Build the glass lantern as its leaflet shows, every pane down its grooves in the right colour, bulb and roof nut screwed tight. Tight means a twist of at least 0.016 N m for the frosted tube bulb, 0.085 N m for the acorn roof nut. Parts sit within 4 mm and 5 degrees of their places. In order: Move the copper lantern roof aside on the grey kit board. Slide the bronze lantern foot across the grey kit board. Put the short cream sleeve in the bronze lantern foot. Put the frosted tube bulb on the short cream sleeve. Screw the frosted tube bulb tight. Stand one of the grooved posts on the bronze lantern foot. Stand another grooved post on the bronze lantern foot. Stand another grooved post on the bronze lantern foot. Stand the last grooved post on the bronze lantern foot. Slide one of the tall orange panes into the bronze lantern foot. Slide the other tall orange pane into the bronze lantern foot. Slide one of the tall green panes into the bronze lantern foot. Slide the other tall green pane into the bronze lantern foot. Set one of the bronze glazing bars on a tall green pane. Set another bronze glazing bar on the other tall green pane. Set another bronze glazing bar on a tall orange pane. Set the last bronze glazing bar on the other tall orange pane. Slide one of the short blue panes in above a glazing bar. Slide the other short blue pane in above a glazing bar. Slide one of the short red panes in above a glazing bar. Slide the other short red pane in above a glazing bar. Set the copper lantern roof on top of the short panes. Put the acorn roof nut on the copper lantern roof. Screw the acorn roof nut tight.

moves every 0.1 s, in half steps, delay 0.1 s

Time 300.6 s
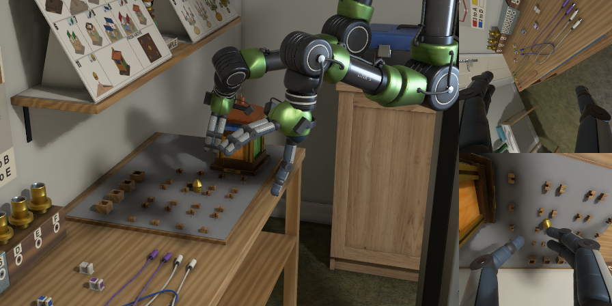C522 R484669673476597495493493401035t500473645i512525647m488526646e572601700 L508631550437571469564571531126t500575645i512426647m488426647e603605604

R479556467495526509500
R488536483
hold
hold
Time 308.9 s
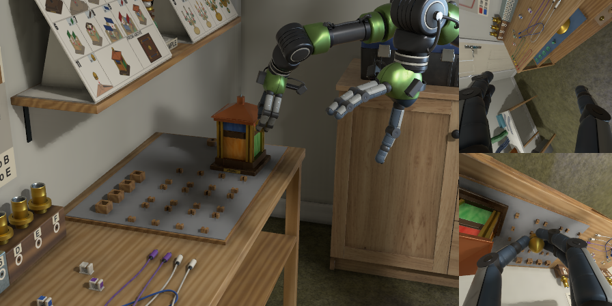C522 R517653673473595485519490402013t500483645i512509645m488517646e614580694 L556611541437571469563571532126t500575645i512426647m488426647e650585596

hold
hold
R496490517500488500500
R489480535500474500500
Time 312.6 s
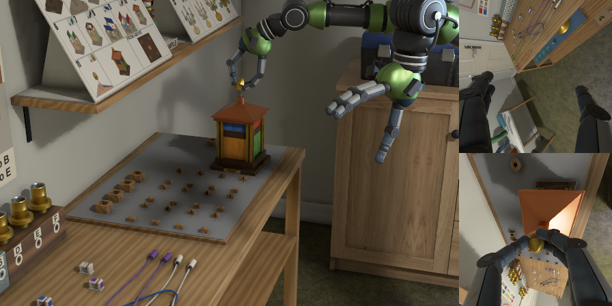C522 R504636712465593491591532472013t500483645i512509645m488517647e626583706 L555611541437571469563571532126t500575645i512426647m488426647e650585596

hold
hold
R503498501
hold
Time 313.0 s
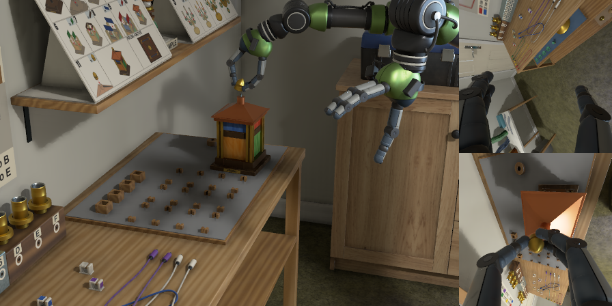C522 R504636712463593495590534473013t500483645i512509645m488517647e627583706 L555611541437571469563571532126t500575645i512426647m488426647e650585596

R501500502498500496500
R501502502496500491500
R501504502498500490500
R502508499499500492500
R504510498
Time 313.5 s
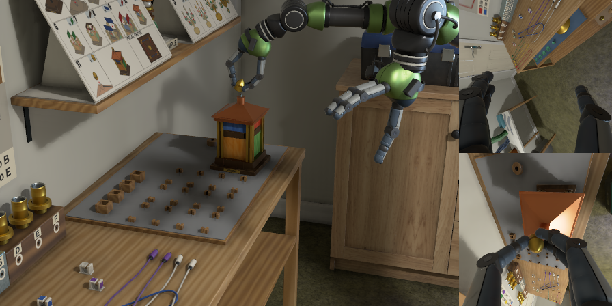C522 R504637712467594493591530473013t500483645i512509645m488517647e625583706 L555611541437571469563571532126t500575645i512426647m488426647e650585596

R502512499
R503512501
R503514501
R504514500500514500500
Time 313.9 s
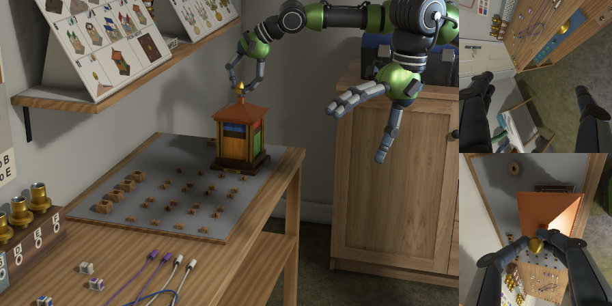C522 R504639712469595493592529473013t500482645i512509645m488516646e624583706 L555611541437571469563571532126t500575645i512426647m488426647e650585596

R506512499499538498500
R507510497499562498500
R507504497500586500500
R506502498503602501500
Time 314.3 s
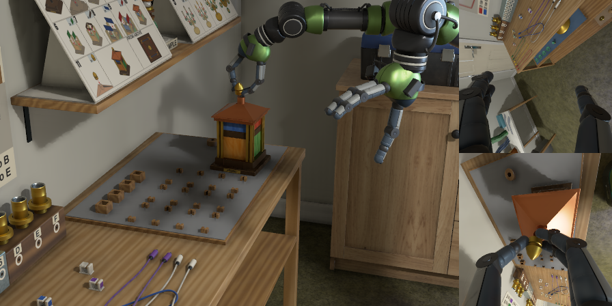C522 R504640711469595498586527458013t500481645i512509645m488515646e623583705 L555611541437571469563571532126t500575645i512426647m488426647e650585596

R501496497503616503500
R500492496503624503500
R499494494503628503500
R499494494503628501500
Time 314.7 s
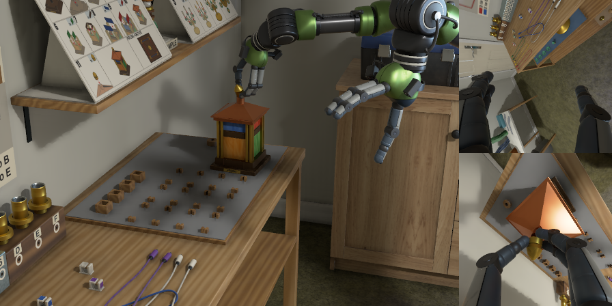C522 R505641711474595516545527415013t500482645i512509645m488516647e613580700 L555611541437571469563571532126t500575645i512426647m488426647e650585596

R499494494502614499500
R500494496503598497500
R501494497501582497500
R503492501501556497500
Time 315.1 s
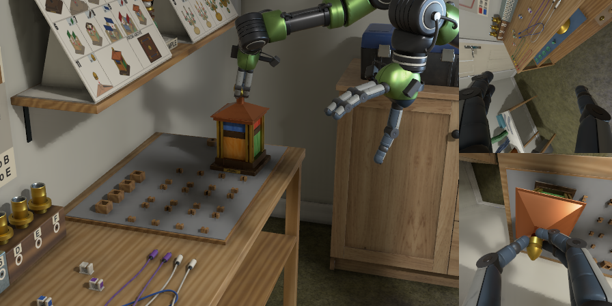C522 R505641710489595530483528405013t500482645i512509645m488516647e589567694 L555611541437571469563570532126t500575645i512426647m488426647e650585596

hold
hold
R505496502500504500500
hold
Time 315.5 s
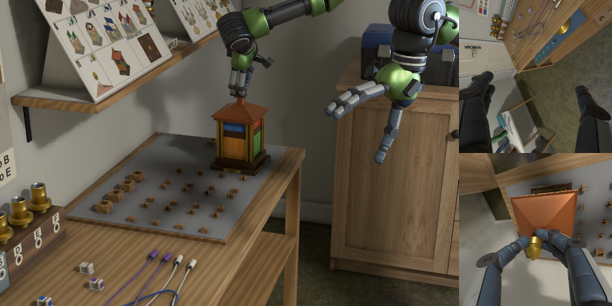C522 R505641710497595532461529413013t500482645i512509645m488516647e577556692 L555611541437571469563571532126t500575645i512426647m488426647e650585596

hold
hold
R503488501500498500500
R501480502498496501500
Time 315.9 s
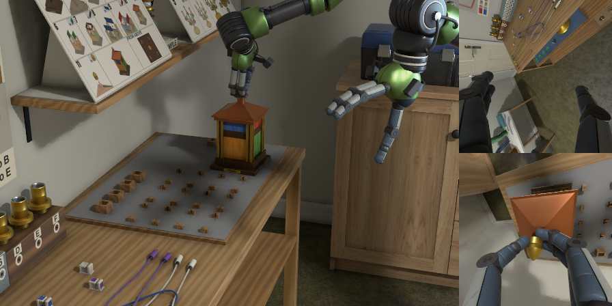C522 R505641710497595532460529413013t500482645i512509645m488516647e577556692 L555611541437571469563571532126t500575645i512426647m488426647e650585596

R503480503498484505500
R509486505496468511500
R511494506494450516500
R512494508492438521500
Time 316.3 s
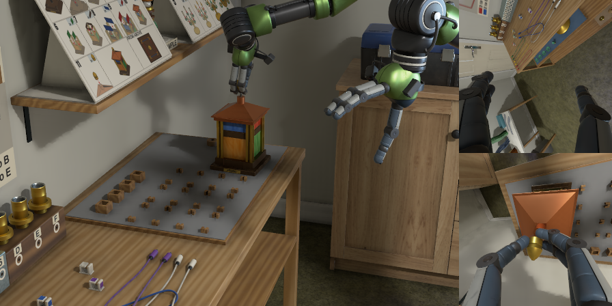C522 R505638710493595530467526410013t500482645i512509645m488516647e584563693 L555611541437571469563570532126t500575645i512426647m488426647e650585596

R513496510491432524500
R511496510490428526500
R509498511490426526500
R507498512490426528500
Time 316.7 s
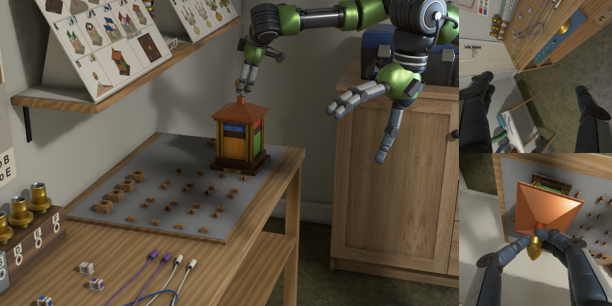C522 R506638711472594518500519402013t500482645i512509645m488516647e606577699 L555611541437571469563571532126t500575645i512426647m488426647e650585596

R507500510490424528500
R507502510490424526500
R504502509490424526500
R502502510488426527500
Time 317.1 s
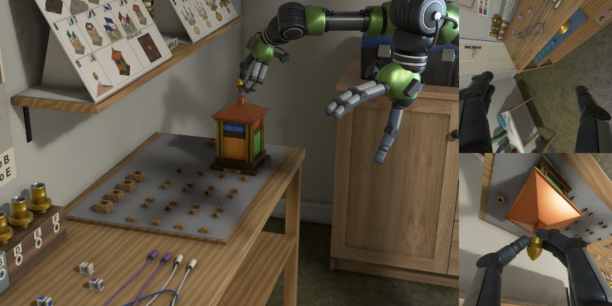C522 R506638712455589496540516410013t500482645i512509645m488516647e624583704 L555611541437571469563571532126t500575645i512426647m488426647e650585596

R500502511489434524500
R498502512491444524500
R498500510493462518500
hold
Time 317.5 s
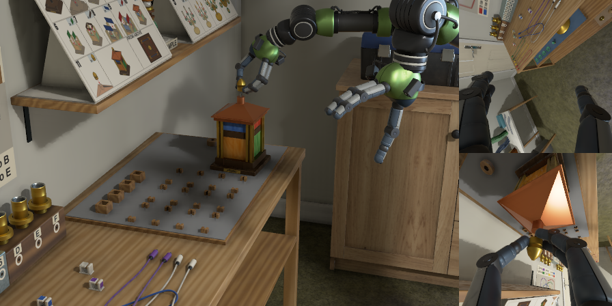C522 R506639712451582471570518431013t500482645i512509645m488516647e631584707 L555611541437571469563571532126t500575645i512426647m488426647e650585596

R500498504498492505500
hold
R503498501
hold
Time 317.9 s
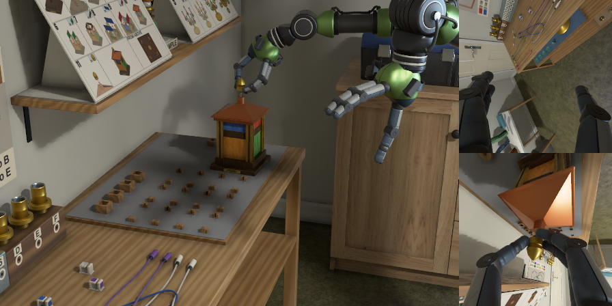C522 R506639713450579466575520437013t500482645i512509645m488516647e632584707 L555611541437571469563571532126t500575645i512426647m488426647e650585596

hold
R501500497502500499500
R500502496506500498500
R500504496
R501506497
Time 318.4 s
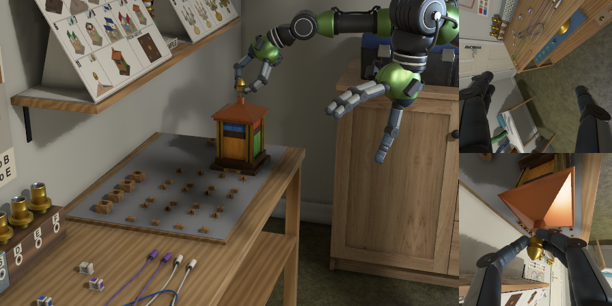C522 R506639713450580466575521438013t500482645i512509645m488516647e631584707 L555611541437571469563571532126t500575645i512426647m488426647e650585596

R502506499
R502506499
R502506499
R502508499
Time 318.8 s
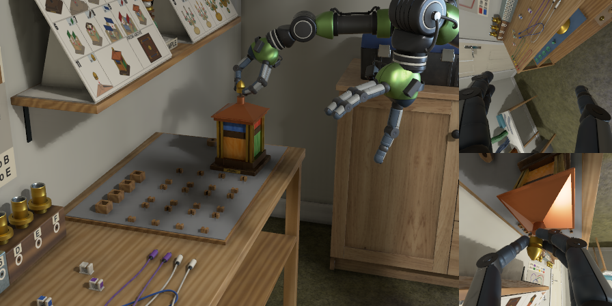C522 R506641713451581467575521438013t500482645i512509645m488516647e631584707 L555611541437571469563571532126t500575645i512426647m488426647e650585596

R502508499
R503510501
hold
hold
